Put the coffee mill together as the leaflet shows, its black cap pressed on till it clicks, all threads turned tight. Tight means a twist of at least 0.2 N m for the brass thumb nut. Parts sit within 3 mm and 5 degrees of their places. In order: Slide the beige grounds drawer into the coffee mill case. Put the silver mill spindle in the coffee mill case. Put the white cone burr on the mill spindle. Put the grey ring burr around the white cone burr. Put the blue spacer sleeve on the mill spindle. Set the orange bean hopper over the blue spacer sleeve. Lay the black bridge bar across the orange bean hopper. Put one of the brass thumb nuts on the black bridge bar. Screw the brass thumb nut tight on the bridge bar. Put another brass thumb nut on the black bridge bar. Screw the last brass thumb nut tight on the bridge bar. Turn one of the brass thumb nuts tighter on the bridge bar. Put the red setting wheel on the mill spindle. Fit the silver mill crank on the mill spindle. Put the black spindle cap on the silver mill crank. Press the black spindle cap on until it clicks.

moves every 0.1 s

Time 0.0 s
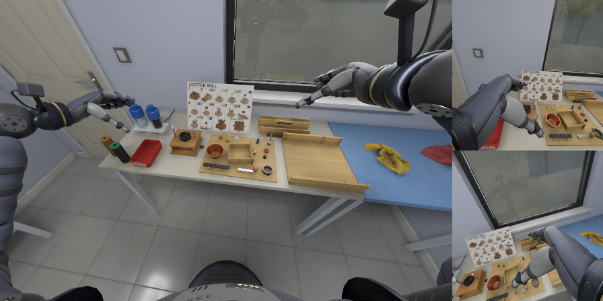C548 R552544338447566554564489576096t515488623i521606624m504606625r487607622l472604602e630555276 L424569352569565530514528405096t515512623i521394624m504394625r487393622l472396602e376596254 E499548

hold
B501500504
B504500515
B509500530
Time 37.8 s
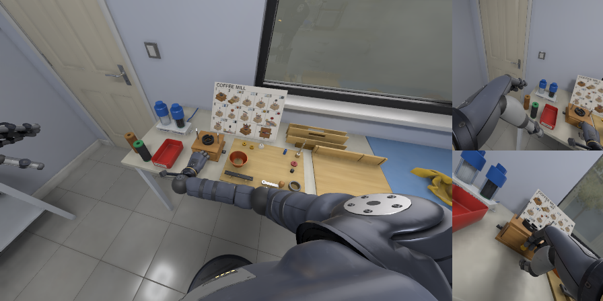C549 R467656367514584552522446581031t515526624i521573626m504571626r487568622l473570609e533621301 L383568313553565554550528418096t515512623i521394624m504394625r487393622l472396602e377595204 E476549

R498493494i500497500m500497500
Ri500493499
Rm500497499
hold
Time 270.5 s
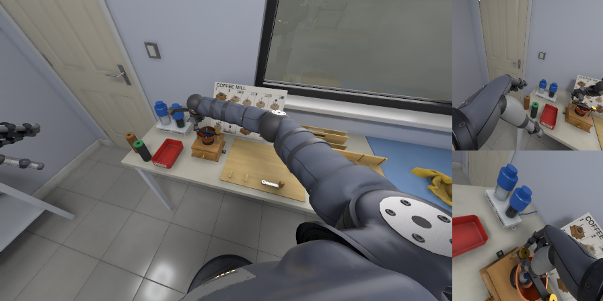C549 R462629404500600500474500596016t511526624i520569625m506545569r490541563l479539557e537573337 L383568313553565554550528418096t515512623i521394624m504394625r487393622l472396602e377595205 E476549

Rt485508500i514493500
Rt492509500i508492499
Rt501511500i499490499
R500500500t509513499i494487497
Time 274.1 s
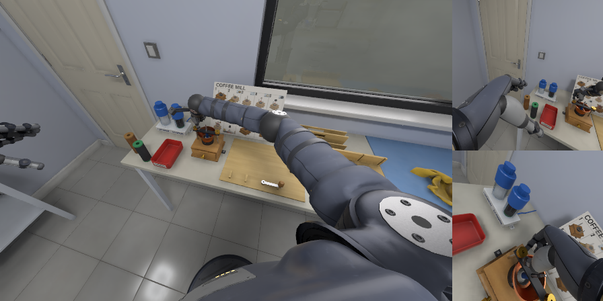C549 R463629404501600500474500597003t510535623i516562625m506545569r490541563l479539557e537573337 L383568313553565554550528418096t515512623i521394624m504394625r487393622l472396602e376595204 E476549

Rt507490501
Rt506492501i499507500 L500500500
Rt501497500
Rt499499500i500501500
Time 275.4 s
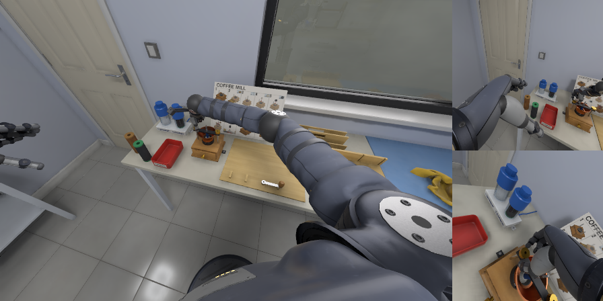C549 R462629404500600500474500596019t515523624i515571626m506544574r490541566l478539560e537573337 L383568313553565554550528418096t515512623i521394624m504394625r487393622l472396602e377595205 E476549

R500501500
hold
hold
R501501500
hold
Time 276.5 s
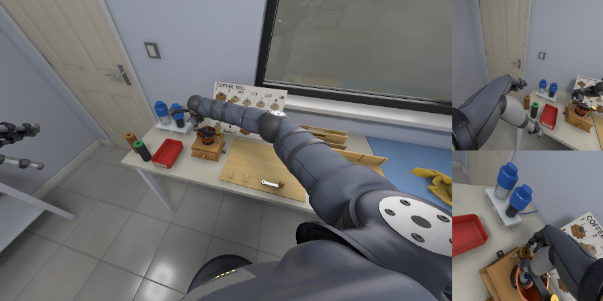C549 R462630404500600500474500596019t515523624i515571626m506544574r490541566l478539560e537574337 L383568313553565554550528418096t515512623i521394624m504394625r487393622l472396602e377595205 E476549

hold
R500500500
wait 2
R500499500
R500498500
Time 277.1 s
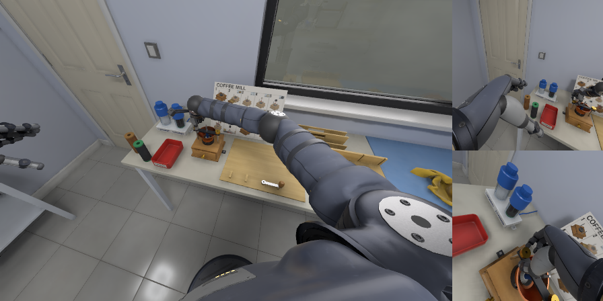C549 R462630404500600500474500596019t515523624i515571626m506544574r490541566l478539560e537574337 L383568313553565554550528418096t515512623i521394624m504394625r487393622l472396602e377595205 E476549

R500498500
R501498500
R501498500
R500498500
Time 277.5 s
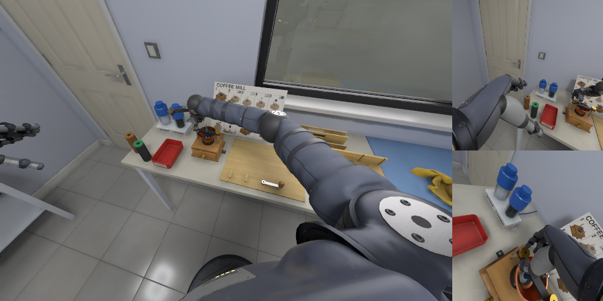C549 R462629404500600500474500596019t515523624i515571626m506544574r490541566l478539560e537574337 L383568313553565554550528418096t515512623i521394624m504394625r487393622l472396602e377595205 E476549

hold
hold
hold
Rt500505500i500494500
hold
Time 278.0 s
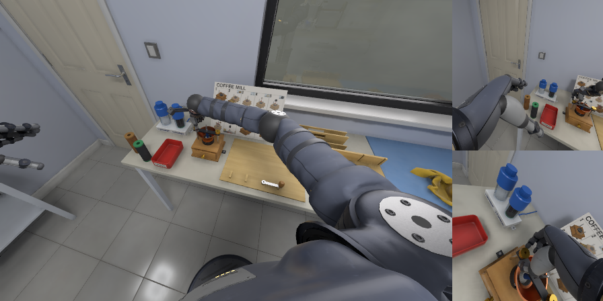C549 R462629404500600500474500596016t515525624i515568626m506544574r490541566l478539560e537573337 L383568313553565554550528418096t515512623i521394624m504394625r487393622l472396602e377595205 E476549

Rt500505500i500494500
Rt500504500i500494500
Rt500504500i500499500
Rt500501500i500497499
Rt500505499i501492498m500500499r500500499l501500499
Rt501510497i502487496m500500497r500500497l501500497
Rt501512496i502485495
Ri502486496m500500497r500500497
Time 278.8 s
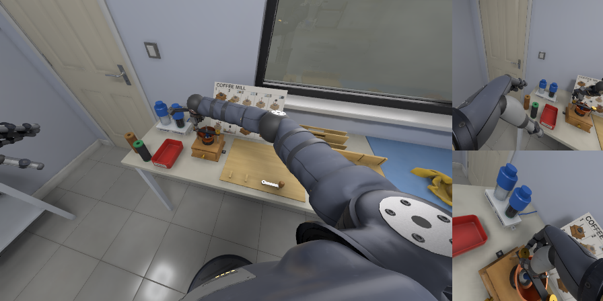C549 R462629404500600500474500596009t515529624i515563625m506544571r490541564l479539557e537573337 L383568313553565554550528418096t515512623i521394624m504394625r487393622l472396602e377595205 E476549

R500499499t501513497i502486496m500500497r500500497l501500497
Rm500500497
Rm500500497r500500497
Rm500500497r500500497l500500498
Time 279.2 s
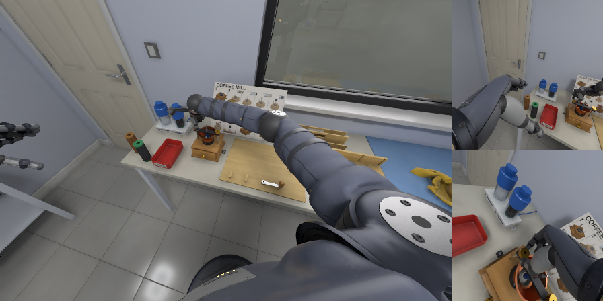C549 R462629404500600500474500596009t515530624i515564626m506544568r490540560l479539555e537573337 L383568313553565554550528418096t515512623i521394624m504394625r487393622l472396602e377595205 E476549

hold
Rm500500497r500501497l500500498
hold
Rm500500497l500501498
hold
Rm500501498r500501499
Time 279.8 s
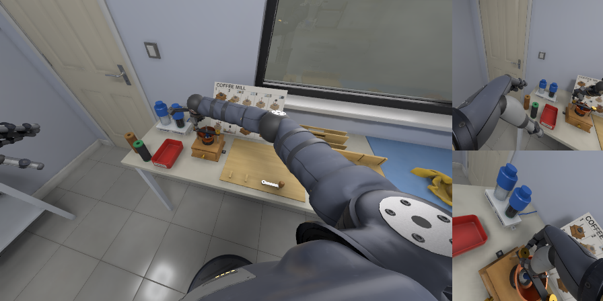C549 R462629404500600500474500596009t515530624i515564626m507544563r490541557l479540551e537573337 L383568313553565554550528418096t515512623i521394624m504394625r487393622l472396602e377595205 E476549

hold
Rl500501500
Rr499501499
R500499499500503500500
R500499500500509500500
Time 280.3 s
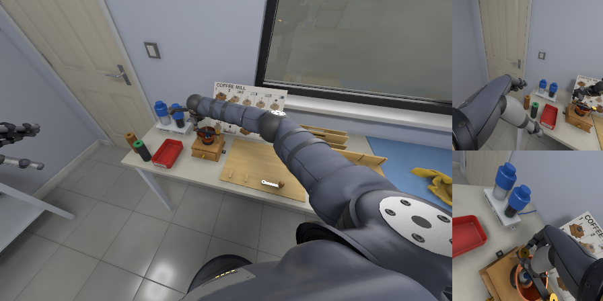C549 R462629404500600500477500597009t515530624i515564626m507545563r490543556l478541551e536573337 L383568313553565554550528418096t515512623i521394624m504394625r487393622l472396602e377595205 E476549

R500499500500514500500
R500499500500516500500
R500500500500516500500
R500499500500515500500
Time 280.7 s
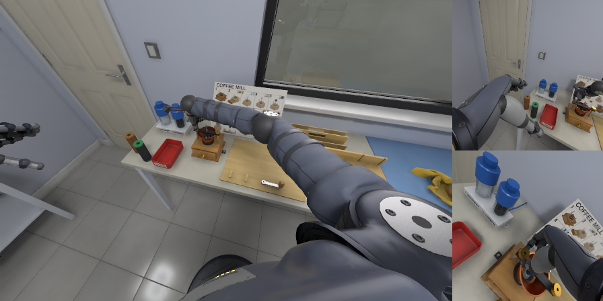C549 R462629404500600500500500600009t512530624i515563625m507545562r490543556l478541551e531573336 L383568313553565554550528418096t515512623i521394624m504394625r487393622l472396602e377595205 E476549

R500499500500513500500t506512496
R500500500500509500500
R500500500500506499500
R500499499500505499500
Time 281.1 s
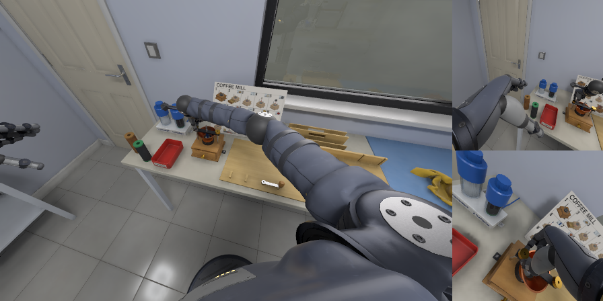C549 R462629404500600500513500599010t512529624i515562625m507545562r490543556l478541551e527573335 L383568313553565554550528418096t515512623i521394624m504394625r487393622l472396602e377595205 E476549

R499499499500505500500
R500499500500505500500t508514497i502488497
R500499500500506500500
R500499499500506500500
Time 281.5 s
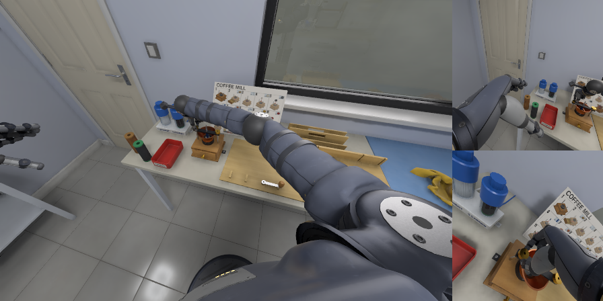C549 R462629404500600500521500598010t512529624i516562626m507545562r490543556l478541551e524573334 L383568313553565554550528418096t515512623i521394624m504394625r487393622l472396602e377595205 E476549

R500500500500505500500
R500500500500504500500
hold
hold
Rt506511497i501491497
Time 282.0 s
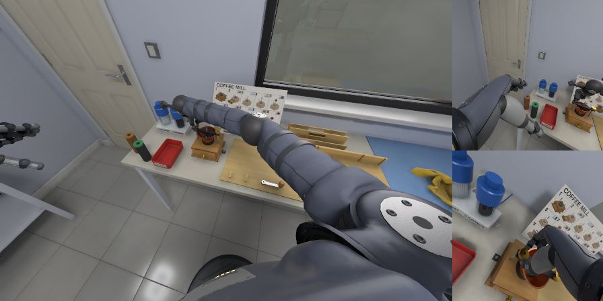C549 R462629404500600500525500597011t513528624i516563626m507545562r490543556l478541551e522573333 L383568313553565554550528418096t515512623i521394624m504394625r487393622l472396602e377595205 E476549

Rt502504499i500497499
Rt500499500i500501500
Rt500498500i500502500
Rt500497500i500503500
Rt500496500i500503500
Ri500503500
Rt501500500m500499505r500500503l500499502
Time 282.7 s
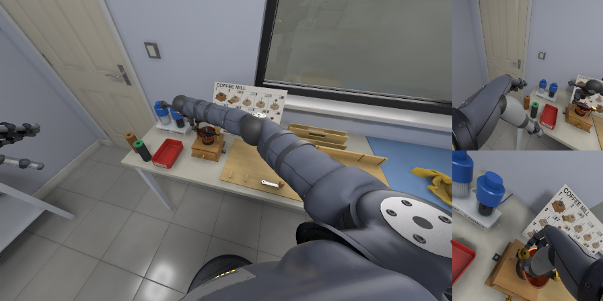C549 R462629404500600500525500597017t513524624i516567626m507545562r490543556l478541551e522573333 L383568313553565554550528418096t515512623i521394624m504394625r487393622l472396602e377595205 E476549

Rt502501500i499501500m500498507r500499504l501498505
Rm500499508r500498507l500499504
Rm500500506r500499504
Rm500500505r500501503l500500502
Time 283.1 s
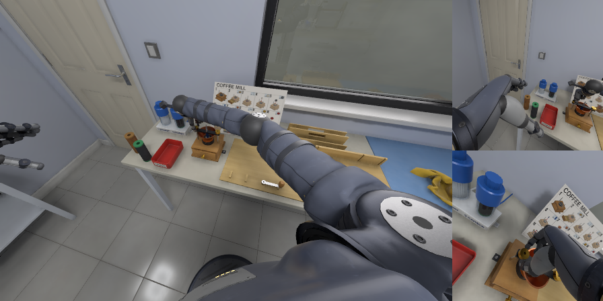C549 R462629404500600500525500597016t514525624i515568626m507543571r490541562l478540556e522573333 L383568313553565554550528418096t515512623i521394624m504394625r487393622l472396602e377595205 E476549

Rm500500502r500500502
Rm500500502r500500502
R500500500500498500500l501500502
R500500500500487500500r500500502
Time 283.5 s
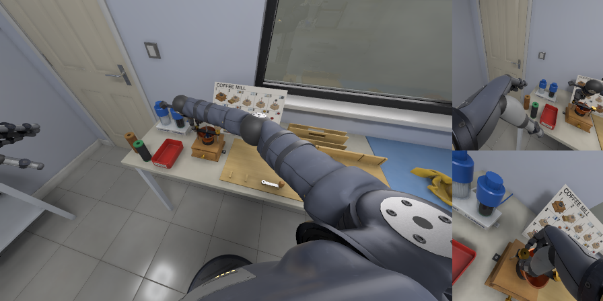C549 R462629404500600500524500597016t514525624i515568626m507543574r490541564l478540557e523573334 L383568313553565554550528418096t515512623i521394624m504394625r487393622l472396602e377595205 E476549

R501500500500475500500
R502500501500470500500r500499501l500500501
R501500500500469501500
R500500500499470501500l500499501
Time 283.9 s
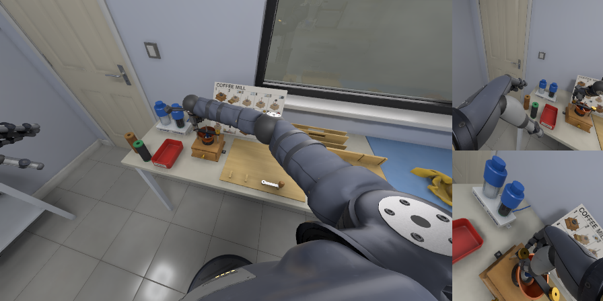C549 R462629404500600500483500598016t515525624i515568626m507543574r490541566l478540559e534575336 L383568313553565554550528418096t515512623i521394624m504394625r487393622l472396602e376595205 E476549

R500500500499470500500
R500499500500471500500
R500500500500472500500
R501500500500473500500
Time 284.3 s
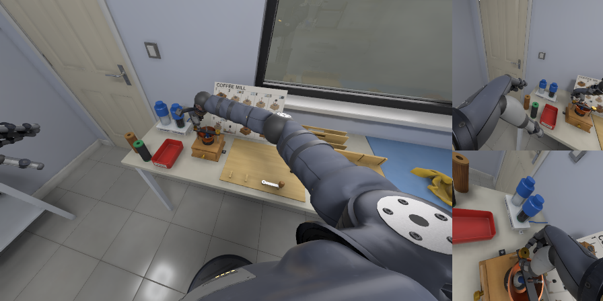C549 R462629404501600499442501582016t515525624i515568626m507543574r490540566l478539560e541575337 L383568313553565554550528418096t515512623i521394624m504394625r487393622l472396602e377595205 E476549

R500500500500480501500
R500500500500491501500
R500500499
hold
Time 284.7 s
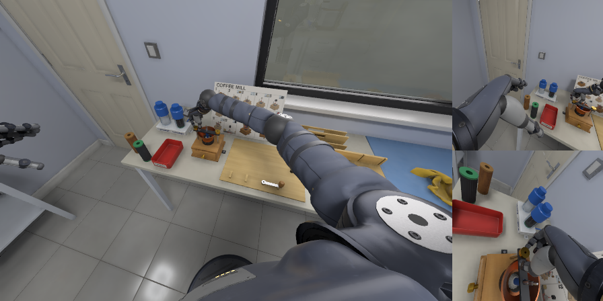C549 R462629404500600500429500570016t515525624i515568626m507543574r490540566l478539560e541576337 L383568313553565554550528418096t515512623i521394624m504394625r487393622l472396602e377595205 E476549

hold
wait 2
Rt500505500i500493499
hold
Ri500496500
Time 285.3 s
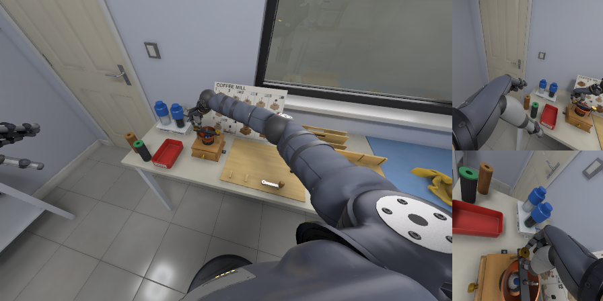C549 R462629404500600500429500570011t515529624i515566626m507543574r490540566l478539560e541576337 L383568313553565554550528418096t515512623i521394624m504394625r487393622l472396602e377595205 E476549

Rt500504500i500499500
Rt501502500i501495499
Rt501507498i502490497m500500498r500500498l501501498
Rt501511496i502485495m500500497r500500497
Rt501512496l501501497
Ri502486496m500500497r500500497
Rt501511497m500500497r500500497l501500498
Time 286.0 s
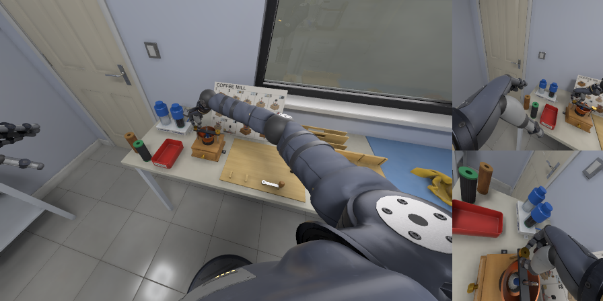C549 R462629404500600500429500570009t515530624i515564625m507544571r490540563l479540557e541576337 L383568313553565554550528418096t515512623i521394624m504394625r487393622l472396602e377595205 E476549

Rm500500497l500500498
Rm500500497r500500497l500500498
hold
Rm500500497r500501497l500501498
R500499500
